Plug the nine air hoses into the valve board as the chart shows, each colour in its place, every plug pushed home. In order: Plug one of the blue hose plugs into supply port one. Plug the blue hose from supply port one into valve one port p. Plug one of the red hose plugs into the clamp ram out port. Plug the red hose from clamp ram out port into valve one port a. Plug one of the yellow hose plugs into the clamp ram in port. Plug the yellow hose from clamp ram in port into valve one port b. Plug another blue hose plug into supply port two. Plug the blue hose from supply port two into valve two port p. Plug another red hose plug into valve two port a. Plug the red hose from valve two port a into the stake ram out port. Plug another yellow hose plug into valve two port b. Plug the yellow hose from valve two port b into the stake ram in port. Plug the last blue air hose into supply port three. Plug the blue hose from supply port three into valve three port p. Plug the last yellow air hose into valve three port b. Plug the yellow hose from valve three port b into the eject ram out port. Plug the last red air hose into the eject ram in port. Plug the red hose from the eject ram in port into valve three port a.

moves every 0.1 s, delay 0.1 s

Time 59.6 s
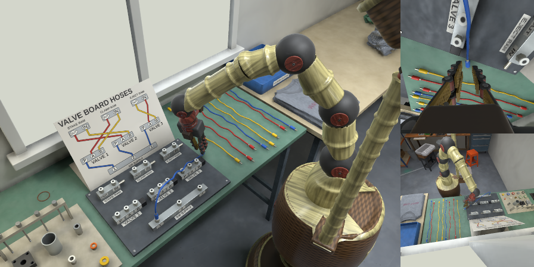C544 R496751486521595521411510544022e563622451

R506519506
R505516505
R504511502
R503507501
hold
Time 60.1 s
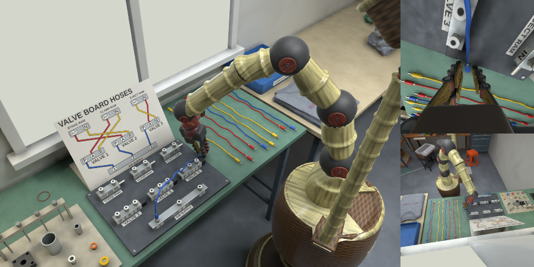C544 R497759488521596520411511544022e560624453

R502502500
hold
R501499500500500500478
hold
hold
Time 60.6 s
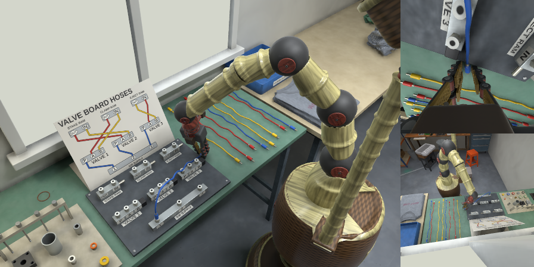C544 R498760489521596521411510544022e560625453

hold
hold
hold
R499499500
hold
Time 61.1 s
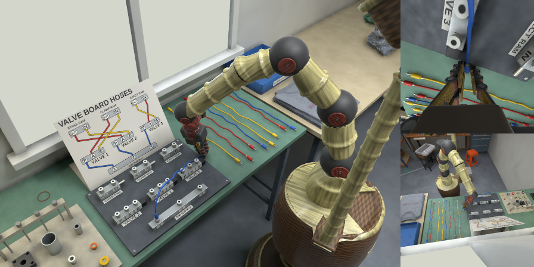C544 R498760489522595520411511543013e560625453

hold
hold
hold
hold
R498482499499501504500
R497465498497503507500
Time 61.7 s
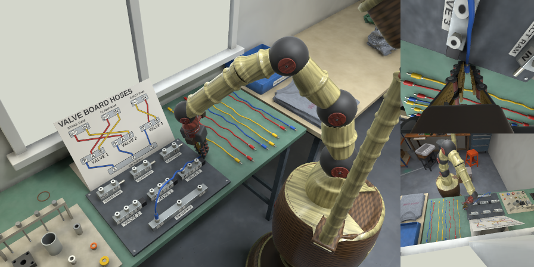C544 R498760489522595520411511543012e560625453

R494449494495505511500
R492446490493507513500
R481447484492507515500
R473453478491507515500
R465462472490508515500
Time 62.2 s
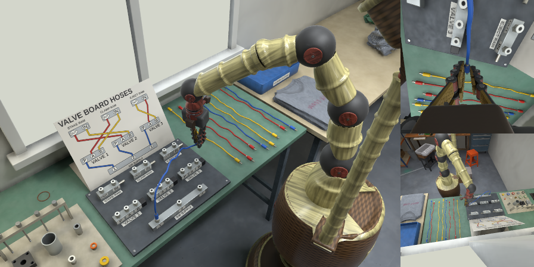C544 R494740485507599512413500550012e577615450

R461470468489508515500
R458477465489507515500
R457482463489507515500
R456487462488508515500
R456491461487508515500
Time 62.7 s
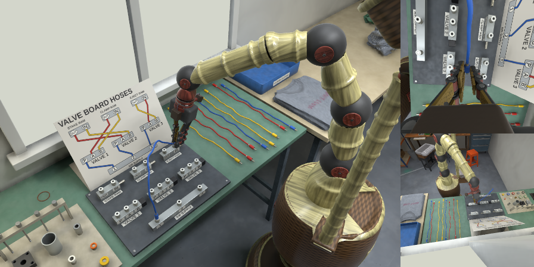C544 R472724468479598495424487564012e580613447

R457493460487507515500
R458493459487506515500
R460495457487507515500
R462499455486506514500e483506495
R466504453486506514500e481509494
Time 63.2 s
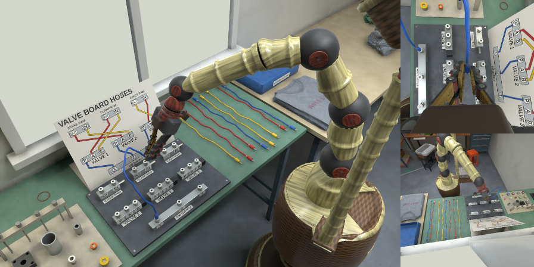C544 R450721447454586479437485576012e575615445

R469510452486505513500e479512493
R475517453486505512500
R478521456487505512500
R482525461487504511500
R485529465488504510500
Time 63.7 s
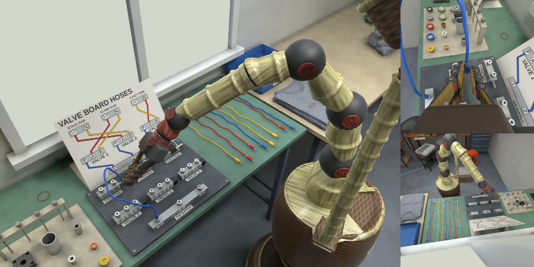C544 R434728423435568467448492585012e567622441

R489529474491503508500
R494527482495502505500
R498517491
hold
hold
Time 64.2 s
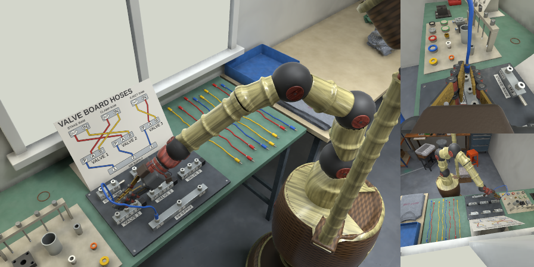C544 R428741411427556462452497588012e561636438

hold
R501499500
hold
R501500500
R502503499499500500500
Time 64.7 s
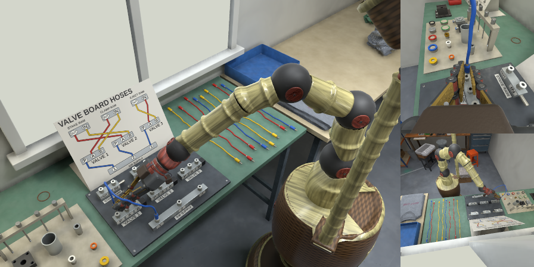C544 R428742411427556462452497588012e561636438

R502507498
R502507499499500500500
R502504500
R502503500
R501503500
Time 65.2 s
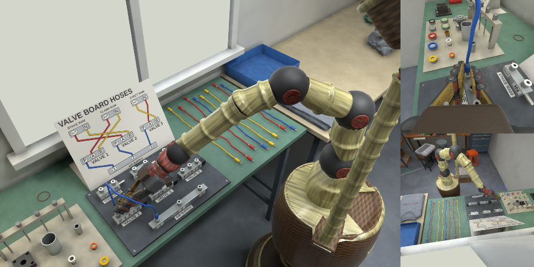C544 R428745410427556461452499588012e560638438

hold
hold
hold
hold
R502505500
R502510500
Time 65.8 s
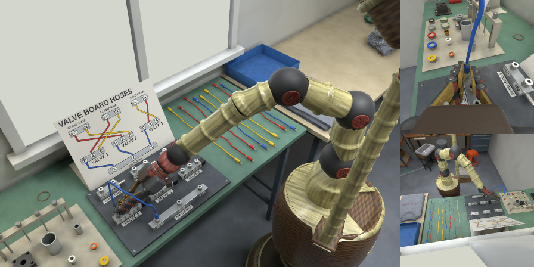C544 R428746410427556461452499588012e559639438

R503514500
R503514500
R503514500
hold
hold
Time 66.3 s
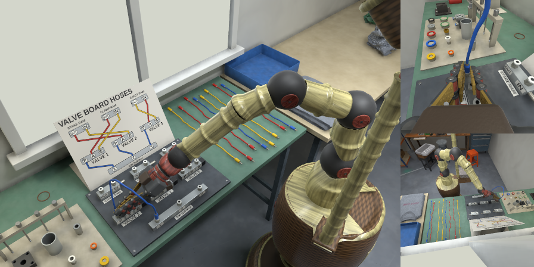C544 R428749410426554461452498588012e558642438

hold
R503504500
R502499500501500498514
R502498500501500498510
hold
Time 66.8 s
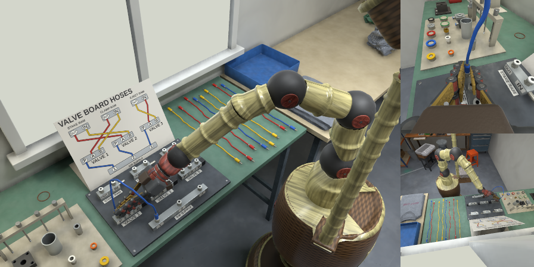C544 R428749410426555461452499588012e558642438

R502498500
hold
hold
R503496501
R513488507
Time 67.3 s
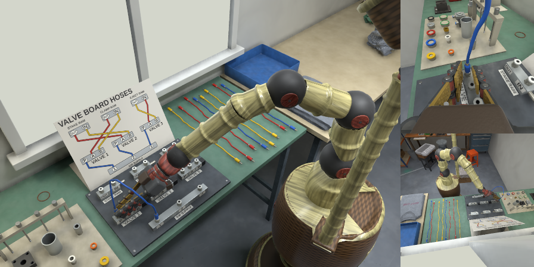C544 R428749410427556461452499588022e558641438

R524479514499500499500
R534471520496501494500
R537467523493503488500
R538465526491504485500
R538466528490504483500
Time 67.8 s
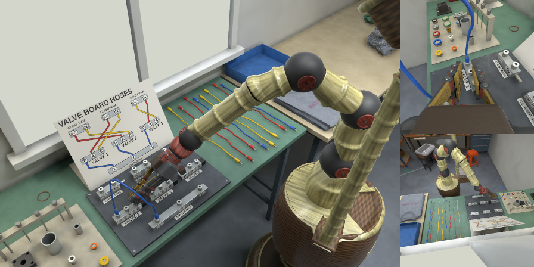C544 R442737419432561459455509589022e569630441

R540469529491504482500
R541471531491505482500
R543475532492505482500
R543478533492506482500
R544481534492506481500
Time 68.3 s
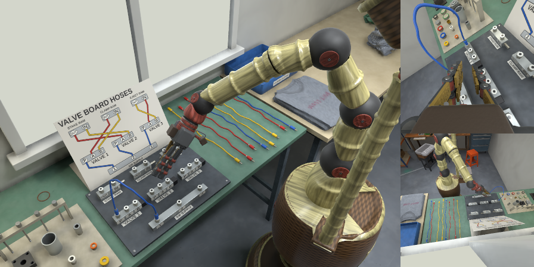C544 R463723434447571454470535589022e583615446

R545484534493506481500
R545488535493506481500
R546492535494506481500
R546496536494506481500
R546498536495507481500
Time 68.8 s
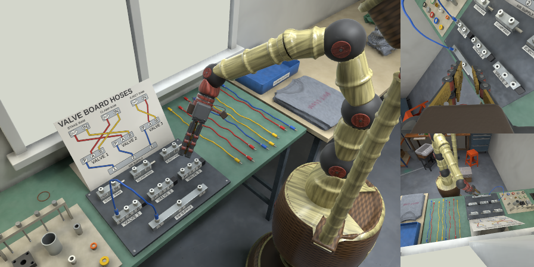C544 R484717450464578449492551585022e592610449

R546502535495507481500
R546504535496507481500
R545508535496507480500
R544511535496507480500
R544516534497506480500
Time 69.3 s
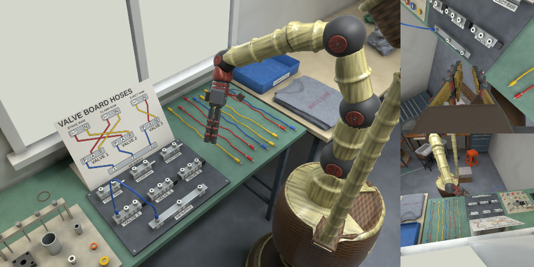C544 R509719470485582445523557579022e594610454

R543519533498506481500
R542523531498507481500
R541527530498507480500
R539532527499507480500
R537535524500506480500
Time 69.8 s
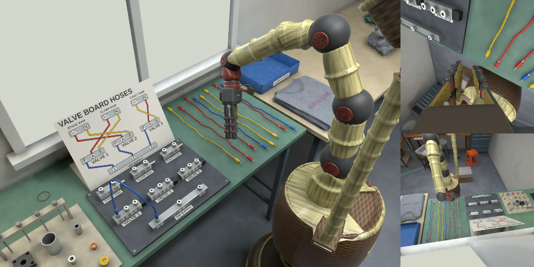C544 R530731486506581441551549571022e589614465

R534540518501506481500
R530543511501506482500
R523540502501505485500
R515534496501503489500
R508520495
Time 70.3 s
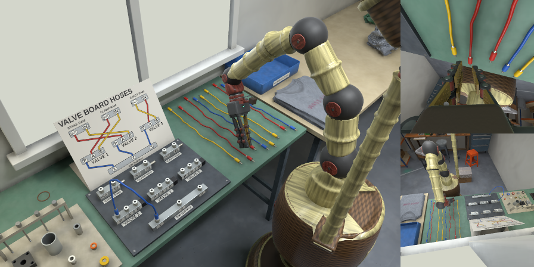C544 R545752492523576439570531565022e579623479

R503507497501500498500
R501499499
hold
hold
hold
R502504496
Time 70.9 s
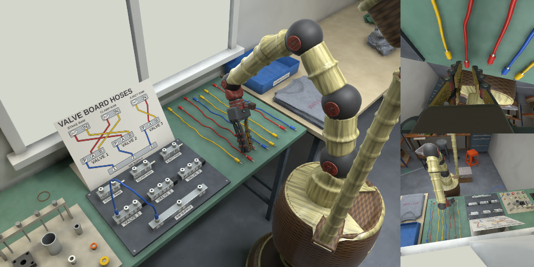C544 R546755491525576440571528565022e577625481

R504510492
R505512490
R505510491
R504506493
R503503496
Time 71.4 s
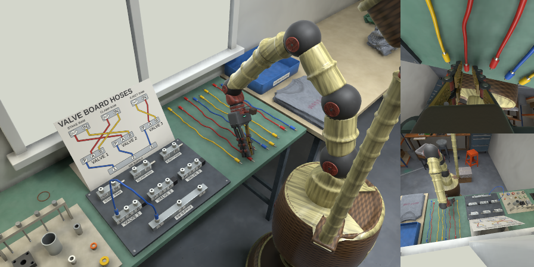C544 R547760487525576440571528565022e576626481

R501501498
hold
R501501498500500500478
hold
hold
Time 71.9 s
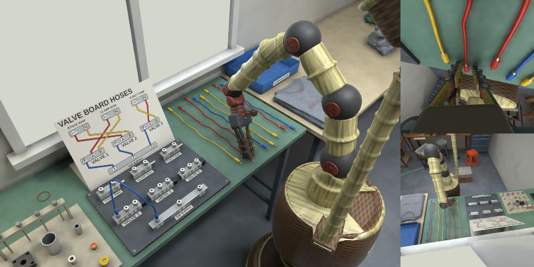C544 R548761487526576440571527565022e575626481

hold
hold
hold
hold
hold
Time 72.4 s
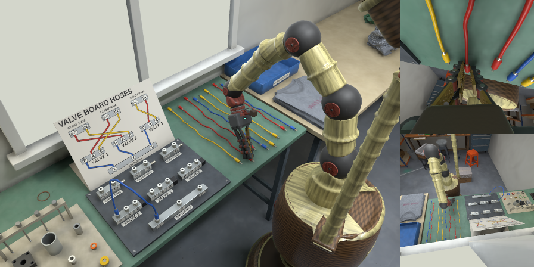C544 R547761486525576440571528565013e575626481

hold
hold
hold
hold
R502485499501499502500
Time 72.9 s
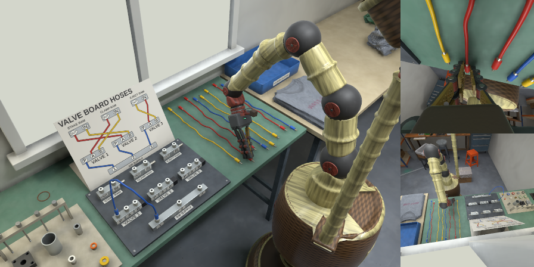C544 R547761486525576440571528565012e575626481

R501469498501498506500
R497453495502497512500
R493448491502496515500
R485447487503495517500
R478451483503495517500
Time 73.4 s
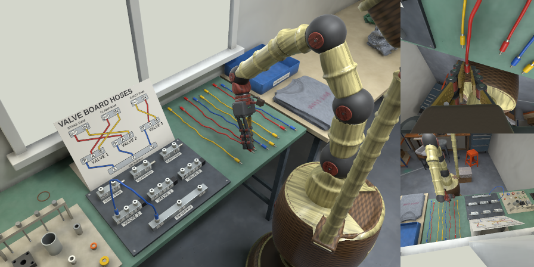C544 R546745485516581443563536569012e588616468

R470457479504494518500
R465463476504494518500
R460470475504494518500
R456476475504495519500
R453482476505495519500
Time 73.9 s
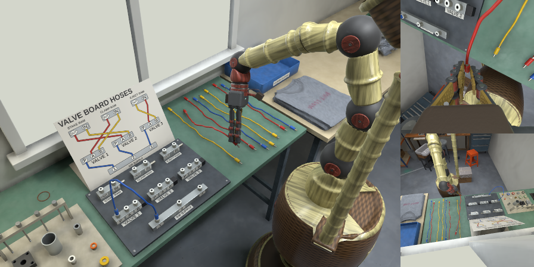C544 R528723472493587452540547579012e602609450

R451485477506495519500
R450488480506494518500
R448490483507494518500
R446493487507495519500e490500501
R445495491508495519500e486501503
